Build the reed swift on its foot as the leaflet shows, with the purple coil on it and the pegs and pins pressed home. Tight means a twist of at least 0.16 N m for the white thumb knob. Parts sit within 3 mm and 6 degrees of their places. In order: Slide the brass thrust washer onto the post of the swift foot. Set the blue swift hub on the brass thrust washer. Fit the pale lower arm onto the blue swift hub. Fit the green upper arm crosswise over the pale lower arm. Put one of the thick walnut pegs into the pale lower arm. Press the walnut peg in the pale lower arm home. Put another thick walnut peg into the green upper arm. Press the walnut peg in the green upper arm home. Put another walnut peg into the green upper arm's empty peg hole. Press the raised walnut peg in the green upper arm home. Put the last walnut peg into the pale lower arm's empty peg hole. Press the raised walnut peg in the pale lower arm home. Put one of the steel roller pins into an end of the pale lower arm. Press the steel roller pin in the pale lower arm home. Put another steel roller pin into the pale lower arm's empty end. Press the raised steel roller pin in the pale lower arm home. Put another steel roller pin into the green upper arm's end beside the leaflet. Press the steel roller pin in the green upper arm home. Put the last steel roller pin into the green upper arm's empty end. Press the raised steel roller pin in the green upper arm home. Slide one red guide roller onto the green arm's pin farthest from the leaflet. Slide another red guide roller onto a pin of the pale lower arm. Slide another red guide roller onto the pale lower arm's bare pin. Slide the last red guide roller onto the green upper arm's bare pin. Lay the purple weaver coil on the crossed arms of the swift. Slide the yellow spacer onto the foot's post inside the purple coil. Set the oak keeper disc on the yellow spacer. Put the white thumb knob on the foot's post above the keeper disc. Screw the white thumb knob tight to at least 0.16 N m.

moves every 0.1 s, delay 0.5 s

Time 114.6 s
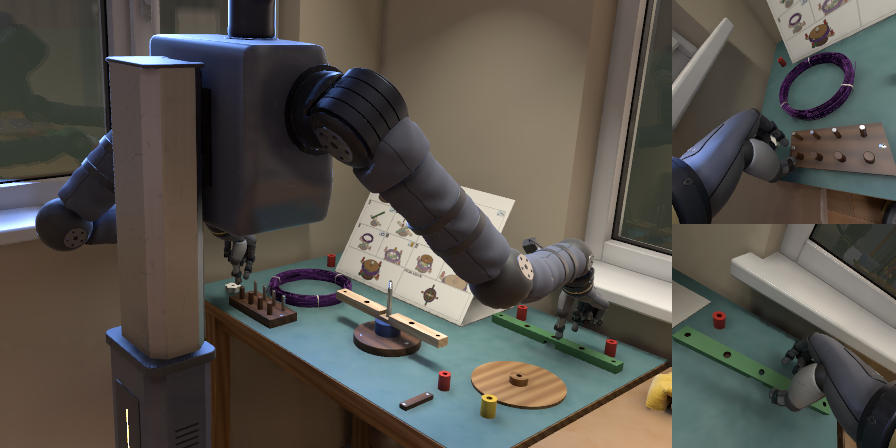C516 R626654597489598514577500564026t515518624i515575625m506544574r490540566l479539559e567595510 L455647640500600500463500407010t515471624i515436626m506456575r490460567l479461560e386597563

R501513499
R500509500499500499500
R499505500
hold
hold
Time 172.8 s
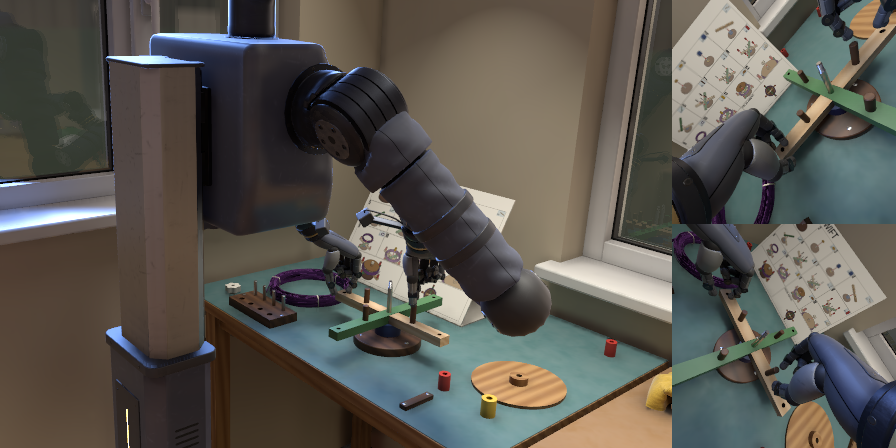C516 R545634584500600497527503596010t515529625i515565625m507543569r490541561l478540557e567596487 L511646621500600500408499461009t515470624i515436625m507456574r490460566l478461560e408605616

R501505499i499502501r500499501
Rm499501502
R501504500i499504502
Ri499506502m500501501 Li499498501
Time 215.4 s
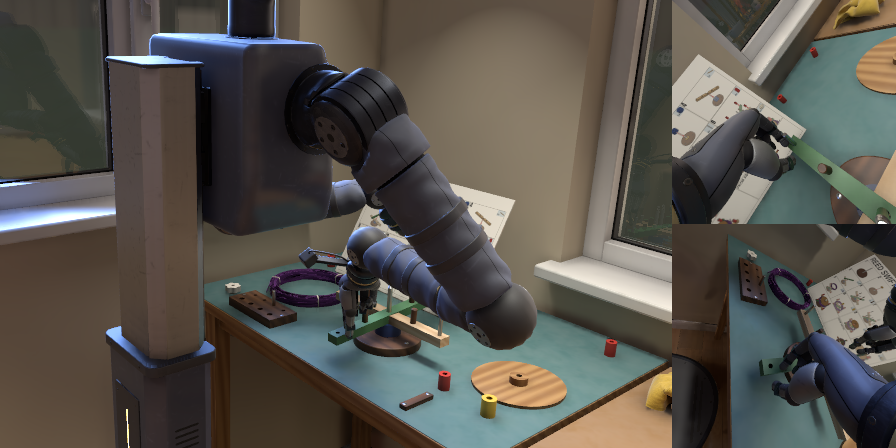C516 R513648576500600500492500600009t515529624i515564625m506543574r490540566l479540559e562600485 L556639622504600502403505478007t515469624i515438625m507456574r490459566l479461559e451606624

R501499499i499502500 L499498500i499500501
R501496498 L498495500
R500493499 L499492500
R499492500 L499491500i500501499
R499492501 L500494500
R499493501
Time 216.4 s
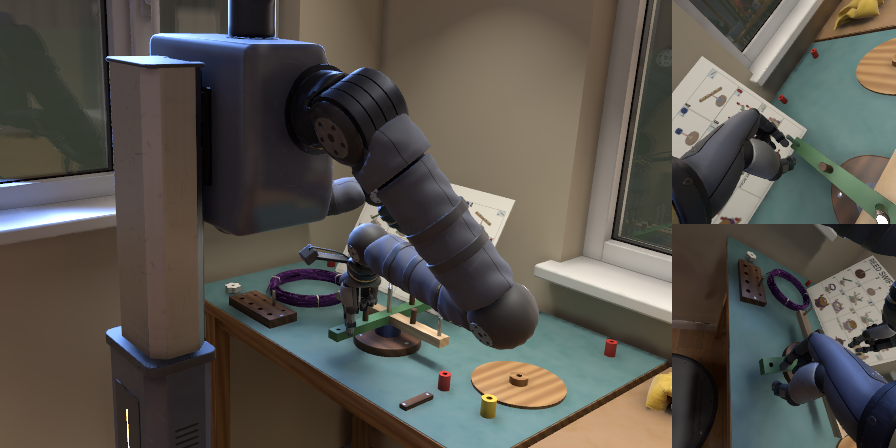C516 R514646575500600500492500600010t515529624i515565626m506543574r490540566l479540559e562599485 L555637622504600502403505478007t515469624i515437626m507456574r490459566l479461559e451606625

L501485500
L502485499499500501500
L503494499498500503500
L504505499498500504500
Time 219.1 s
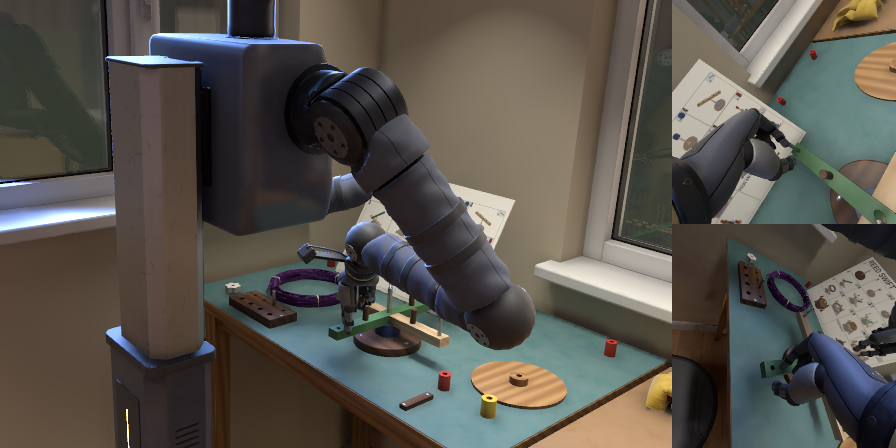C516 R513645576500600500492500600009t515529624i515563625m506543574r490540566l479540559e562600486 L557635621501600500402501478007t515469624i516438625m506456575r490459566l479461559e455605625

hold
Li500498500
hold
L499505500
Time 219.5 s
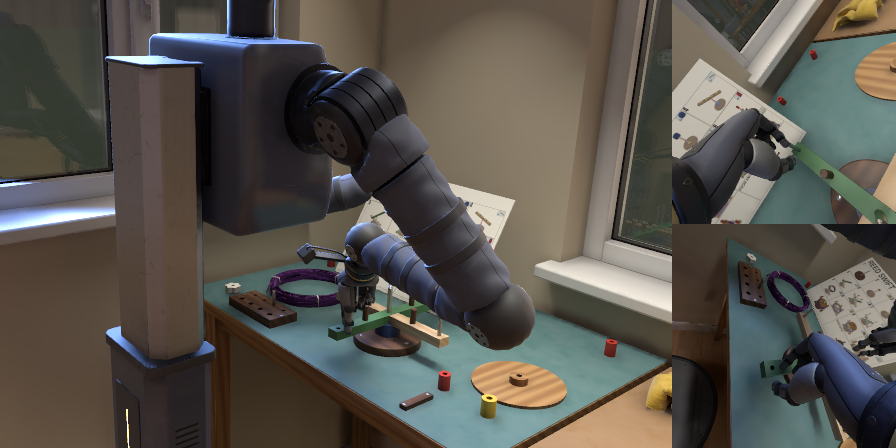C516 R513645576500600501492499600009t515529624i515563625m506543574r490540566l479540559e562600485 L557635621501600500402501478006t515469624i516439625m506456574r490459566l479461559e455605625

R501504500i499503501 L498506500
R501506500i499504501 L498508501i499498501
R501507500 L498510502
R502508500 L498511502
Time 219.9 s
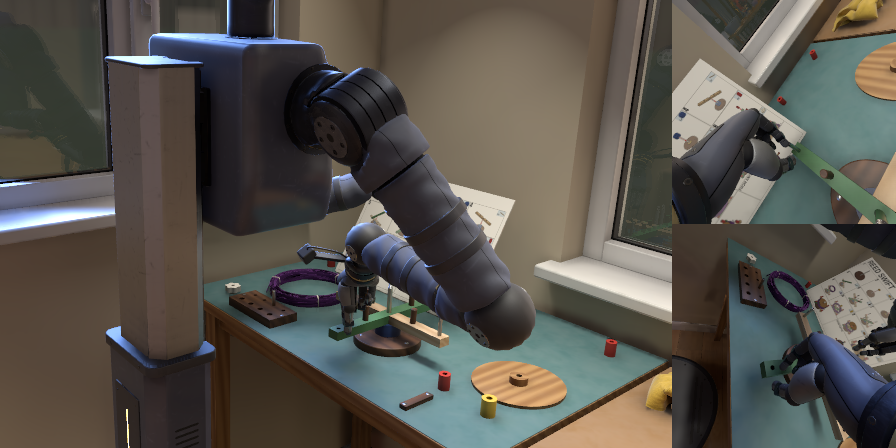C516 R513645576500600501492499600009t515529624i515563625m506543574r490540566l479540559e562600485 L557635621501600500402501478007t515469624i515438625m507456575r490459566l479461559e455605625

R502509500i499505501 L499510502
R502510499 L499512502
Ri499507501
hold
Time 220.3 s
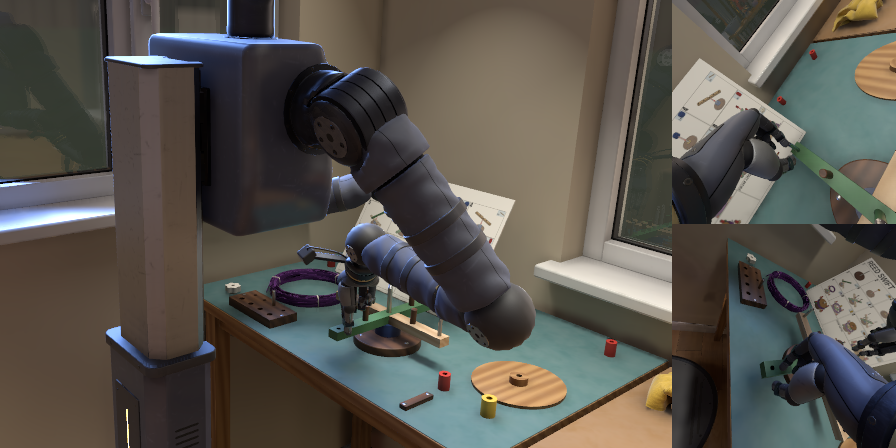C516 R513646576500600501492499600009t515529624i515563625m506543574r490540566l479540559e562600485 L557636621502600500402502478007t515469624i515438625m507456574r490459566l479461559e455605625

R502510499i499507502
Ri499508502
Li499496501
Ri499509502
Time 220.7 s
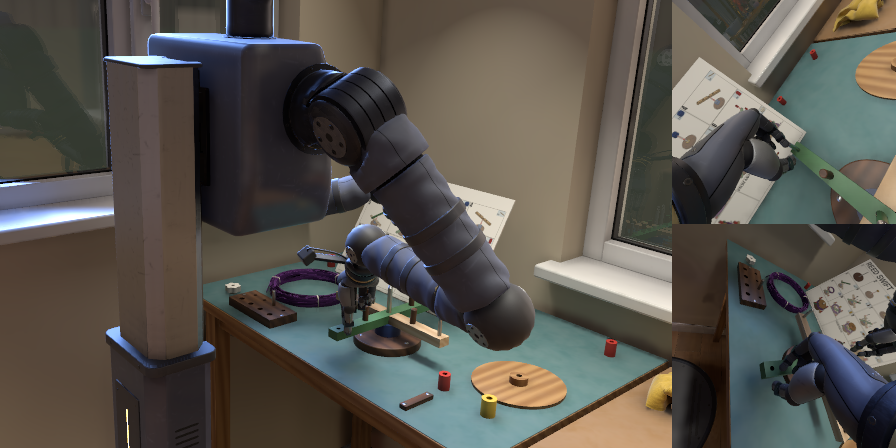C516 R513646576500600502492498600008t515529624i515562625m506543574r490540566l479540559e562600485 L557636622503600500402503478007t515469624i515439625m507456574r490459566l479461559e454605625

hold
Ri498509503
Li499496501
R502507499i498510503 L498509501
R502504499 L499507501i499495501
R502502500 L499503501
R501500501i499508501 L499498500
R500500501i499506500 L499493500i499498500
R500499501 L497488500500499501500
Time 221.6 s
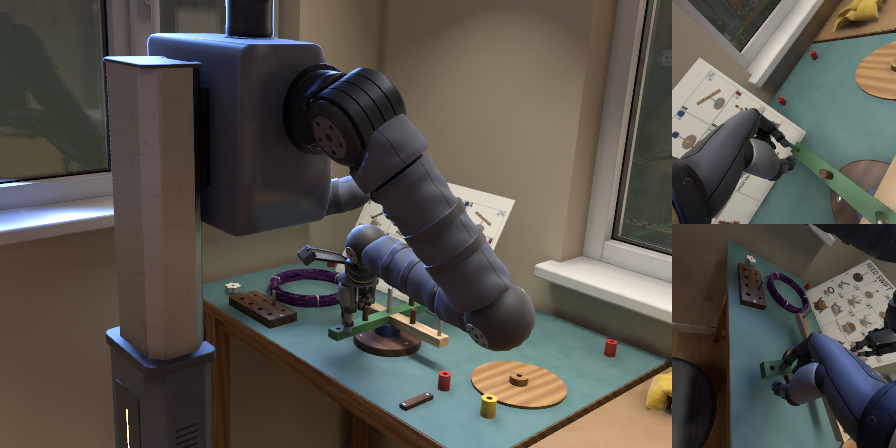C516 R512646576499600502492498600009t515529624i515563626m506543574r490540566l479540559e562600485 L557636621503600500402503478007t515469624i515438625m507456574r490459566l479461559e454606625

R500494500i500500499 L486488502i501503499
R500488500i501496499e506496505 L474491504500498500500e478499509
R502480503i501494499 L462495506500497500500
R507474507500501500500i501494499 L453498507500497501500i500501500
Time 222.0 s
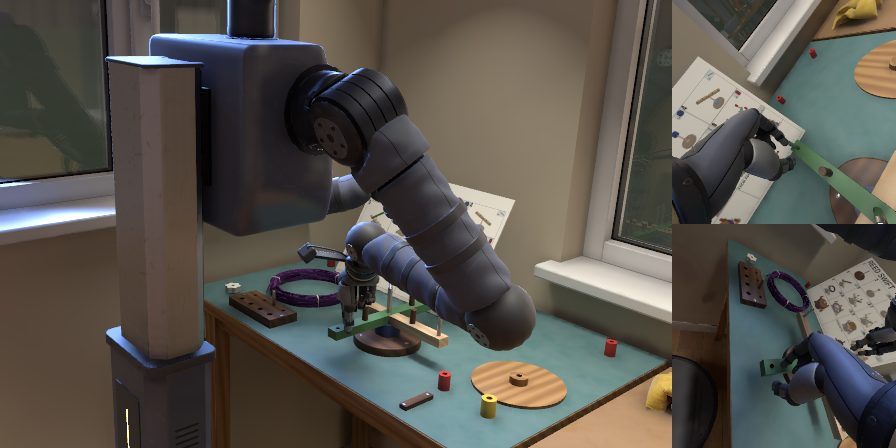C516 R513645576500600501492499600012t515529624i514569627m506543574r490540566l479540559e562600485 L556636621501600500402501478008t515469624i515435626m507456575r490459566l479461559e454606625

R517471514500503500500 L449501507500497501500
R526471521500504500500 L447503507500497500500
R533477527500503500500 L447505507500497500500
R537485531500503500500 L447506507499496500500
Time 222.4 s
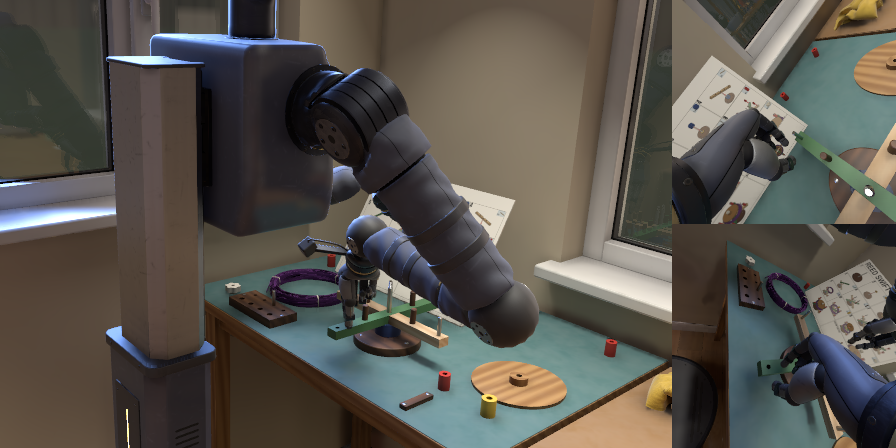C516 R513641576500600500492500600012t515529624i515569626m506543574r490540566l479540559e563600486 L548631622501600500403501476007t515469624i516437625m507456575r490459566l479461559e450605627

R539492533500503500500 L448506508499496501500
R540497534500504500500e511487519 L448507508500497501500
R540505533500504500500 L447509508500497500500
R539512532500504500500 L447510507500496500500
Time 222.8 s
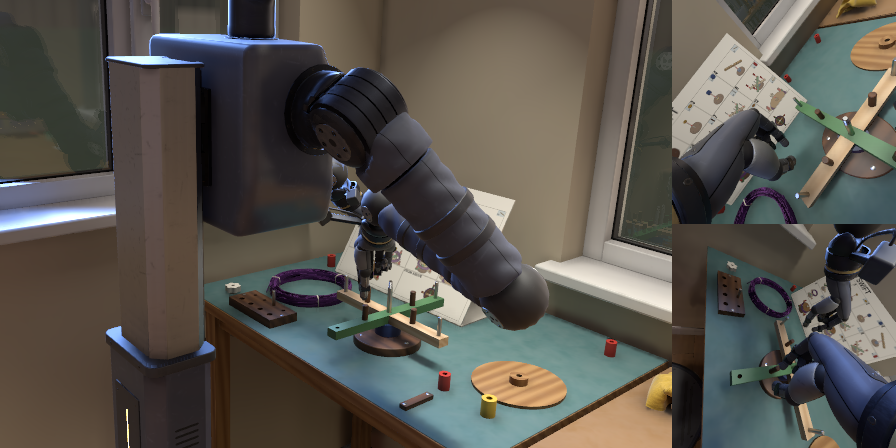C516 R520630582500600500496500600010t515529624i516564626m506543574r490540566l479540559e568596493 L528631625500600500404501472007t515469624i516438625m507456574r490459566l479461559e428604629

R535521529500503500500 L449511507500496501500
R530527524501503499500 L452512507500497501500
R520531515501503499500 L460513505500498500500
R509530507 L469515503500498500500
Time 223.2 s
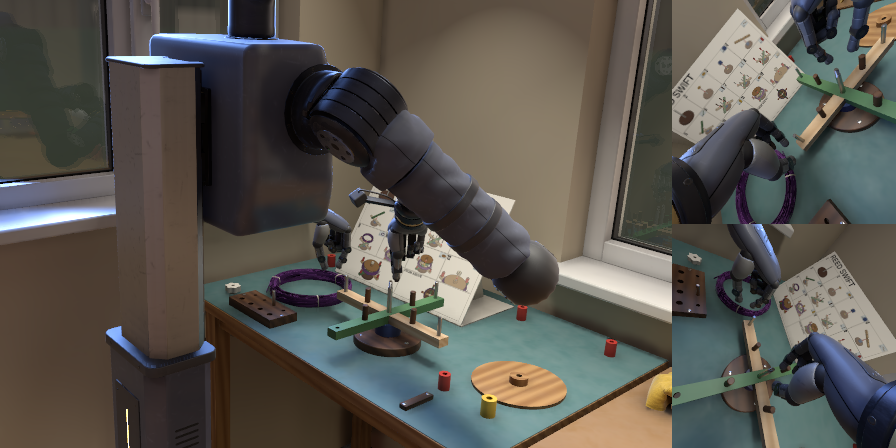C516 R536626597500600500501500600010t515529624i516564626m506543574r490540566l479540559e573590501 L505633627500600500406500466007t515469624i516438625m507456574r490459566l479461559e402594630

R503524502500501500500 L481516501
R500516500 L492514500
R499508500 L498509500
R500503500
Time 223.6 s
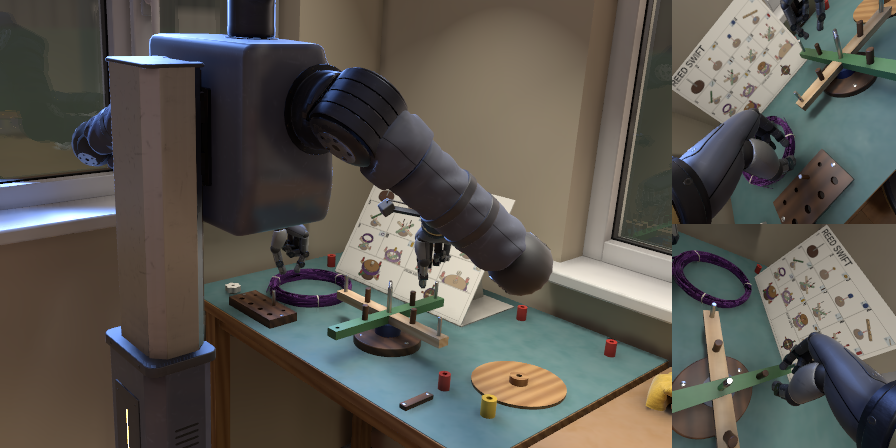C516 R552634610499600500506501600010t515529624i516564626m506543574r490540566l479540559e573589509 L482638630500600500408500461007t515469624i516438625m507456574r490459566l479461559e381573629

hold
hold
hold
L500504500
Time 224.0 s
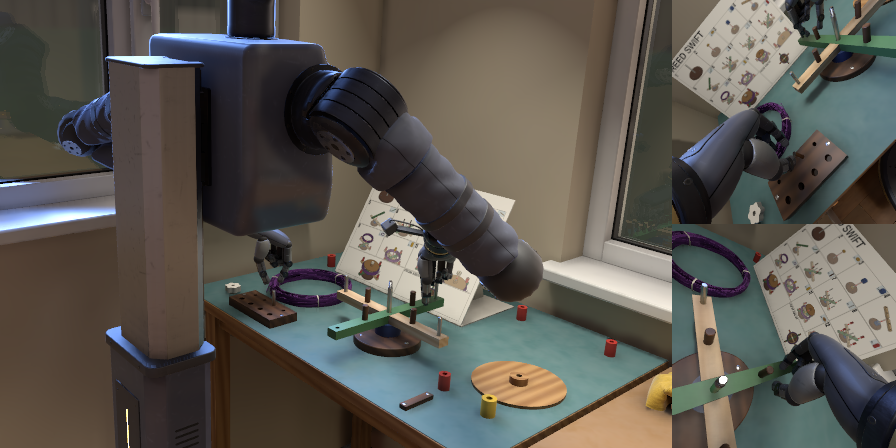C516 R554645612499600499508501600010t515529624i516564626m506543574r490540566l479540559e570592510 L473645631501600500408500460007t515469624i516438625m507456574r490459566l479461559e375568626

L501508500
L501513500500500501500
L500515500
L500513500
L500510500501499500500
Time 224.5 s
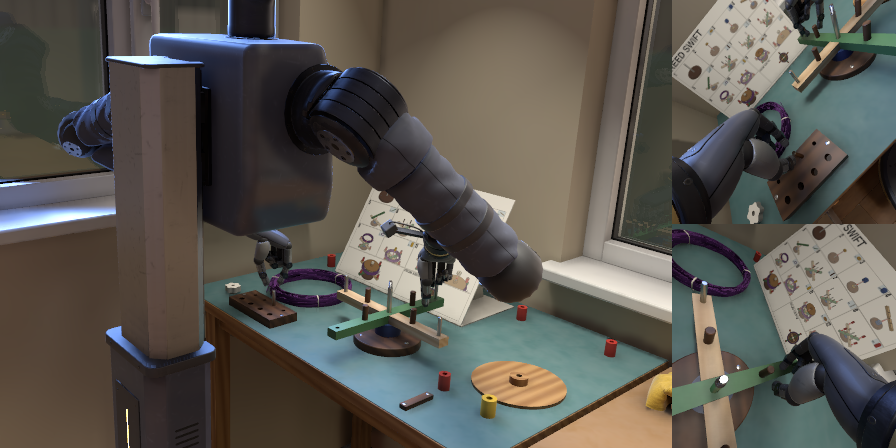C516 R554645612499600500508500600010t515529624i516564625m506543574r490540566l479540559e570592510 L473645631500600500408500460007t515469624i516438625m507456574r490459566l479461559e375568625

hold
L500501500500500500500
hold
hold
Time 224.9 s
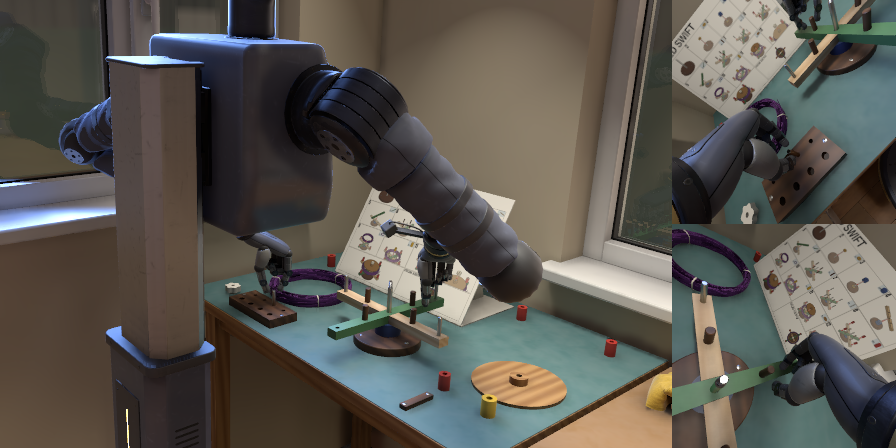C516 R554645612499600500508500600010t515529624i516564626m506543574r490540566l479540559e570592510 L473650631499600500408499460007t515469624i516438625m507456574r490459566l479461559e376572624

Lt500495500i500504500
hold
Li500505500
Lt500496500i501505500
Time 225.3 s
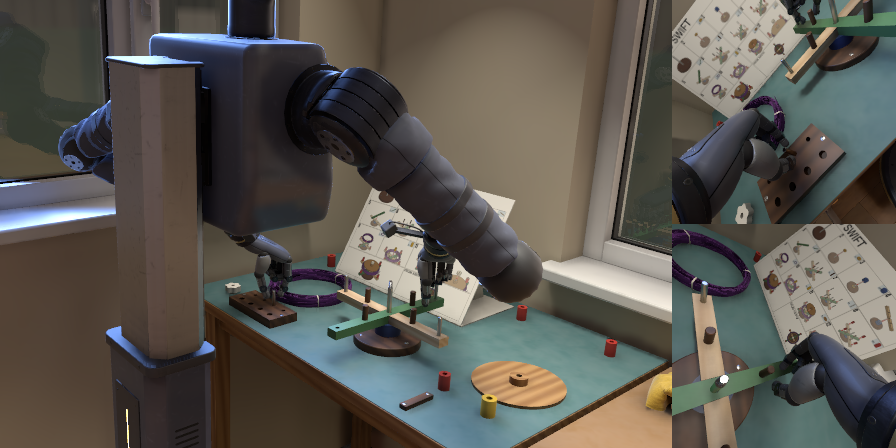C516 R554645612499600500508500600010t515529624i516564625m506543574r490540566l479540559e570592510 L473653631499600500409500459007t515469624i516438625m507456574r490459566l479461559e377574622

Lt500496500i501505500
Lt500497500
Lt500496498i500504498m500500499
Lt500492497i501508497m500500497r500500498l500500498
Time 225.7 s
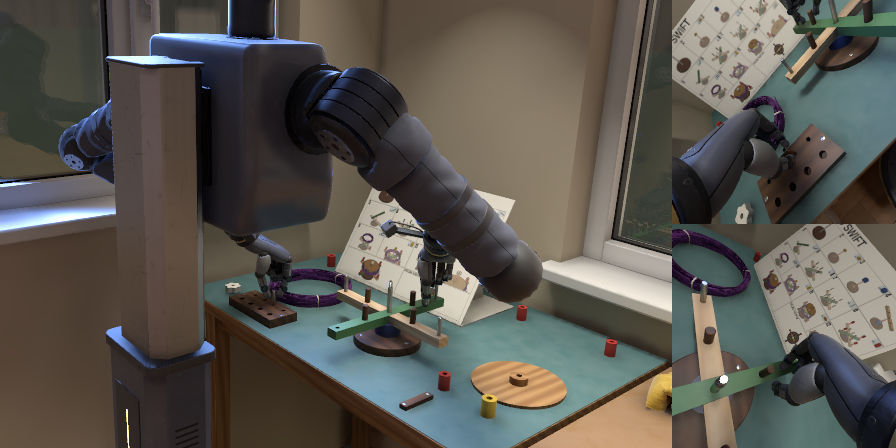C516 R554645612499600500508500600010t515529624i516564626m506543574r490540566l479540559e570592510 L473653631499600500409499459004t515467624i516439625m507456574r490459566l479461559e377574622

Lt501490496i502510496r500500497
Lm500500497l501500497
L500500500m500500497r500500497
Lm500500497r500500497l501500498
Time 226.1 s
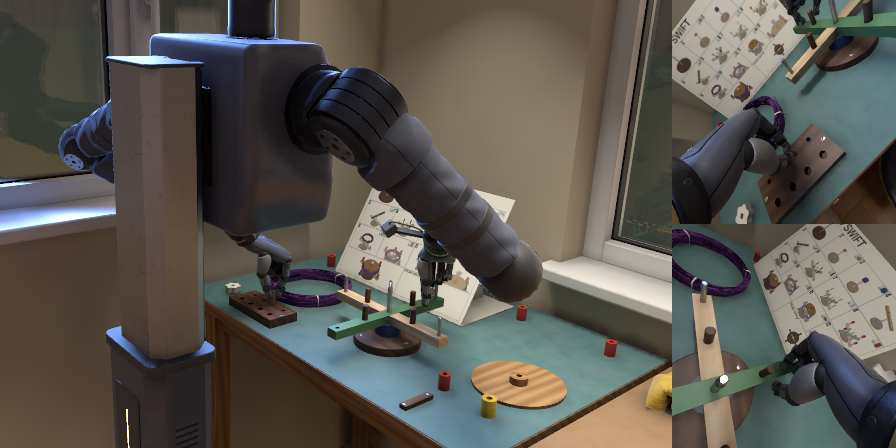C516 R554645612499600500508500600010t515529624i516564626m506543574r490540566l479540559e570592510 L474653631499600500409500459000t515463625i516444626m506456574r490459566l479461559e377574622

Lm500500497l500500498
Lm500500497r500500497l500500498
hold
L500497500m500500497r500499497l500499498
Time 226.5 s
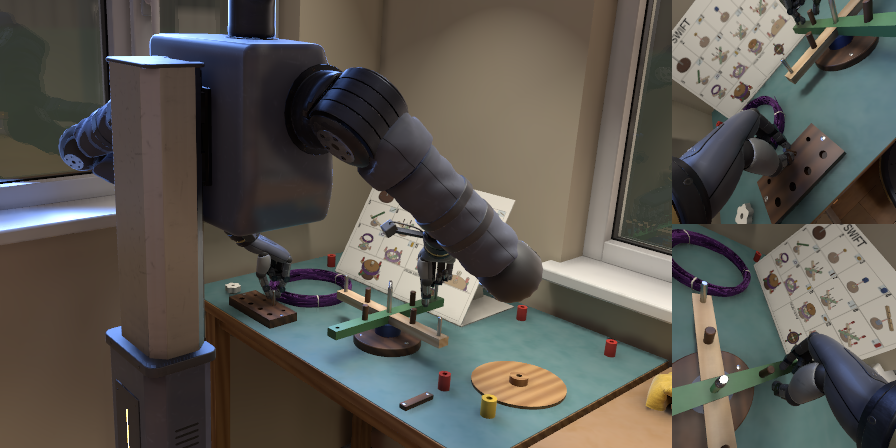C516 R554645612499600500508500600010t515529624i516564625m506543574r490540566l479540559e570592510 L473653631499600500409499459000t515462624i517444625m507456571r490459563l479460557e377574622

L500492500
L501485497500501500500m500500497l500499498
L504478493500504500500m500499498r499499498e501485514
L510477484500508500500e506490516
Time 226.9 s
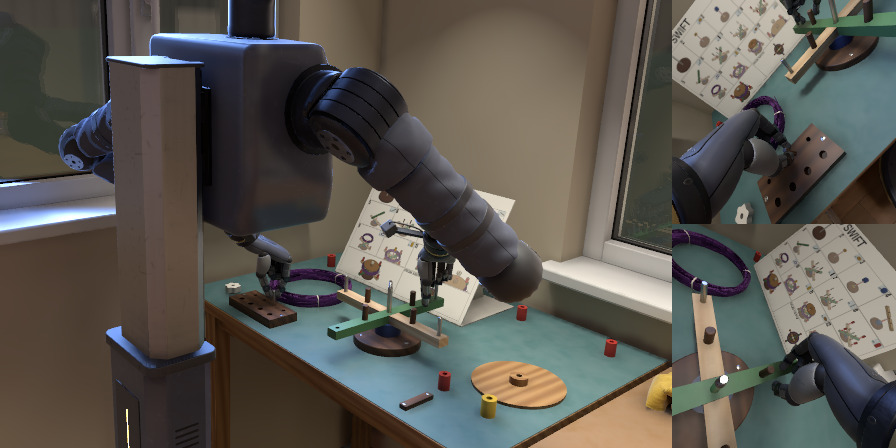C516 R554645612499600500508500600010t515529624i516564626m506543574r490540566l479540559e570592510 L473653631499600500409500459000t515462624i517444625m507456567r491459560l479460554e377574622

L518479472500512500500
L523481463500515500500r500499499l500499499
L526483458500516500500
L529485458500516500500
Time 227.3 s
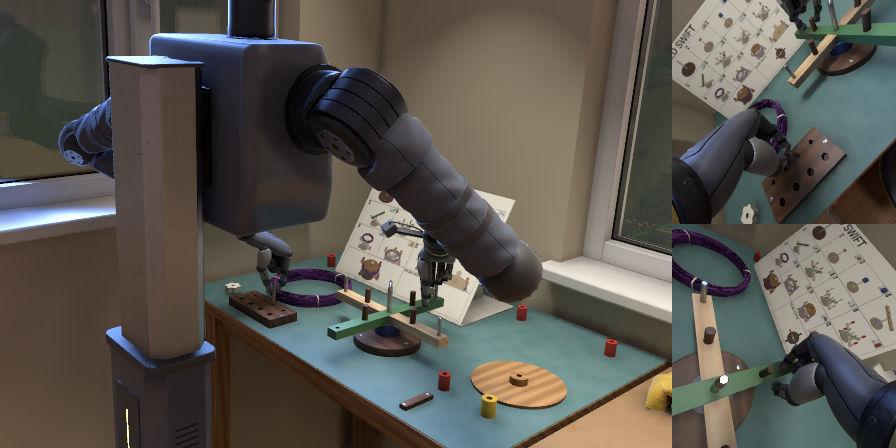C516 R554645612499600500508500600010t515529624i516564625m506543574r490540566l479540559e570592510 L474648630500600500408500460000t515462624i517444625m507456564r491459557l479459552e376572623

L533487461499517500500
L534488461499517500500
L532490457500516500500t503491498
L527492454500516500500
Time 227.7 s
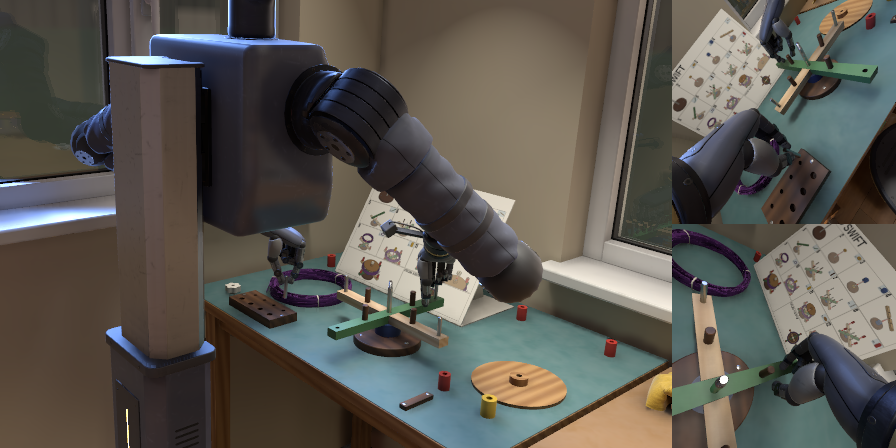C516 R554645612499600500508500600010t515529624i516564626m506543574r490540566l479540559e570593510 L482639618500600501402500479000t515462624i517444625m507455563r490458556l478458551e380573629

L520494454499516501500
L516498459499514500500
L515503468499512500500
L512508480500508500500
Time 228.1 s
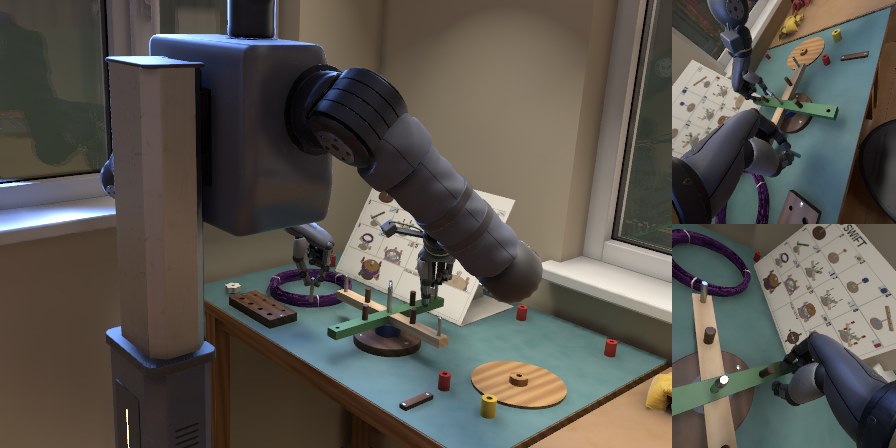C516 R554645612500600500508500600010t515529624i516564625m506543574r490540566l479540559e570593510 L495634602499600501400499501000t515462624i517444625m507455563r490457555l478458551e395591627

L506511491
L500510498499501500500
hold
hold
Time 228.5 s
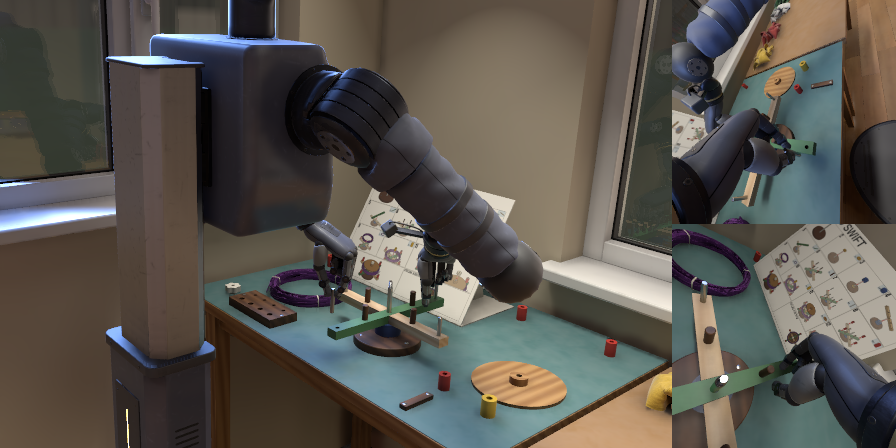C516 R554645612499600500508500600010t515529624i516564626m506543574r490540566l479540559e570593510 L506632583499600501403499524000t517463624i517444625m507455563r490457555l478458551e413605622

hold
L501500500
Lt501491497
L500500500
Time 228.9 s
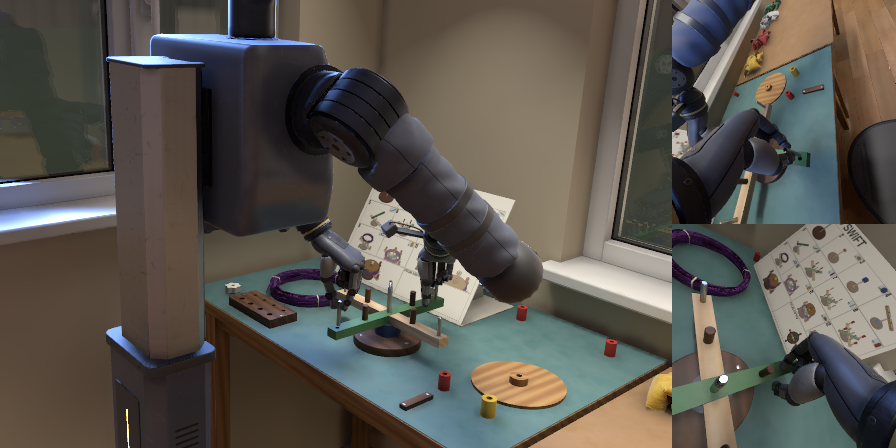C516 R554645612499600500508500600010t515529624i516564626m506543574r490540566l479540559e570593510 L509636577499600500405499532000t517463624i517444625m507455563r490457555l478458551e418607619

hold
hold
R501500498501500499500 L499501502501500499500
R502500497 L499501503501500498500
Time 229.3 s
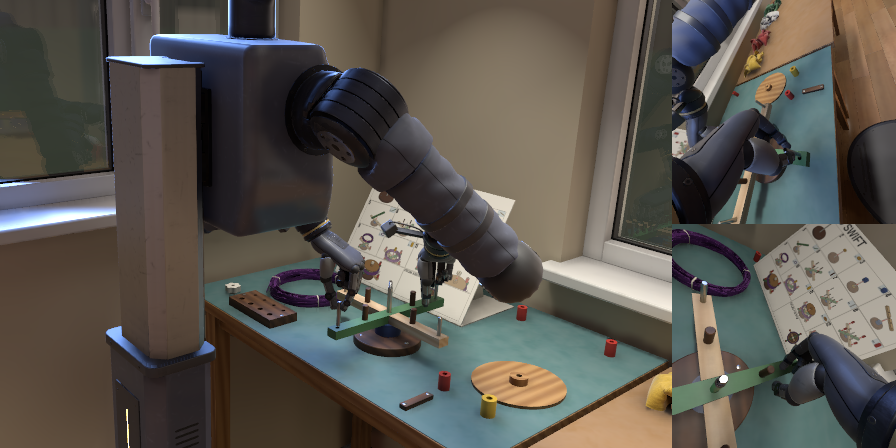C516 R554645612499600500508500600010t515529624i516564625m506543574r490540566l479540559e570593510 L509636578499600500405499532000t517463624i517444625m507455563r490457555l478458551e417607620

L499502502
L499503502
R500501500 L499504501501500500500
R500502500 L500503500
R500502499 L500503499
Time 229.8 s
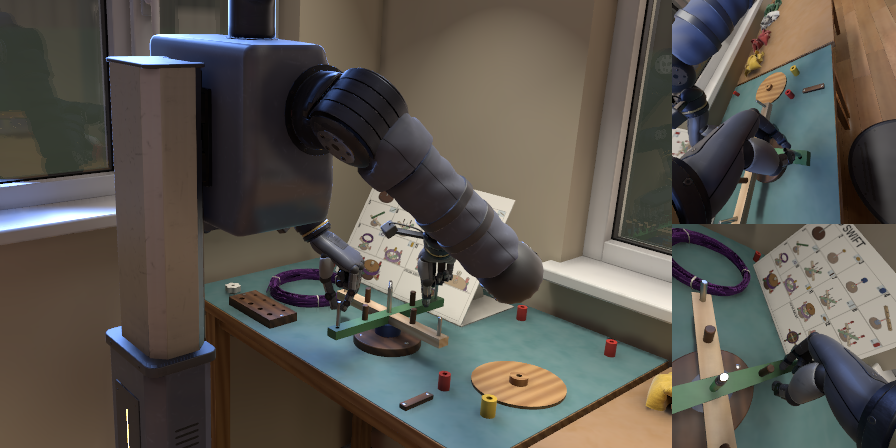C516 R554645612500600500508500600010t515529624i516564625m506543574r490540566l479540559e570593509 L509636578499600501405499532000t517462624i517444625m507455563r490457555l478458551e417607620

R500502499 L500503500
R501502499 L499503501
R501503499i499500500 L499503501
hold
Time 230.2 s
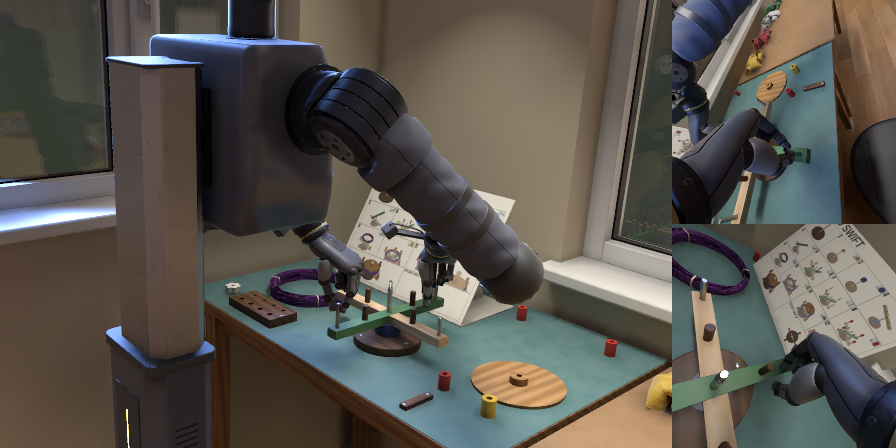C516 R555645611500600500508499600010t515529624i516564625m506543574r490540566l479540559e570593508 L508637579501600502405500532000t517462624i517444625m507455563r490457555l478458551e415606620

hold
hold
hold
hold
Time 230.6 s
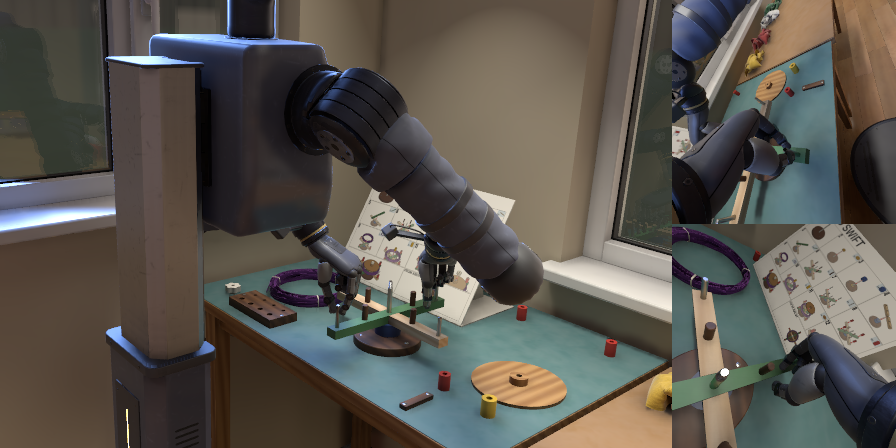C516 R555646611500600501508499600010t515529624i516564625m506543574r490540566l479540559e570593508 L508638579501600502405500532000t517462624i517444625m507455563r490457555l478458551e415606620

R500501500 L500500500t500495499i500505499
R500499500 L500499500t500499500i500501500
Ri500501500 Lt500502500i500499500
L500498500t500503500i500498500
L500494500t501504500i500496500
L500490500t500504500i499495500m500500502r500501502l500501501
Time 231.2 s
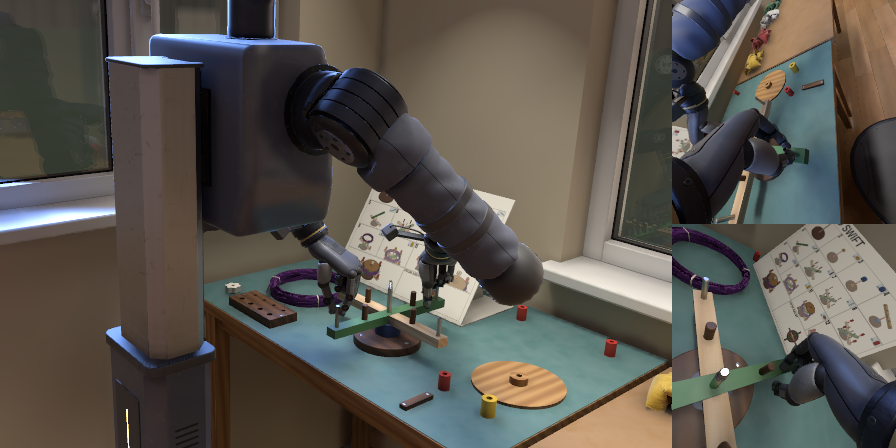C516 R555646611500600501508499600009t515529624i515564625m506543574r490540566l479540559e570593508 L508639579501600502405500532000t517462624i517444625m507455563r490457555l478458551e415606620

L498486501t499503500m500499504r500502506l501503503
L495484502m500501507r500501505l500501504
L492490503m500501504r500501503l500501503
L490497503m500502505r500501505l500501505
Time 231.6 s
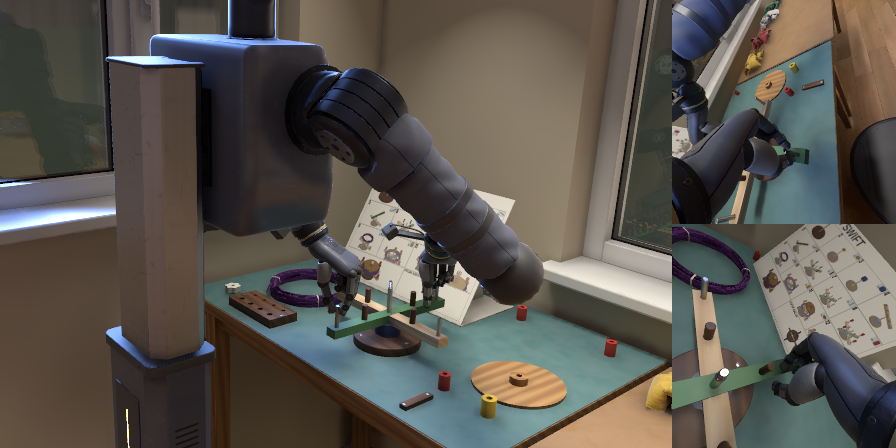C516 R555646611500600501508499600010t515529624i515564625m506543574r490540566l479540559e570593508 L508639579500600502405500532000t516464625i517443626m507455563r490457555l478458551e415606620

L493503502m500501504r500501505
L497506501l501500504
R501501500 L500508501m499500502
R501503500 L500509502r500500501
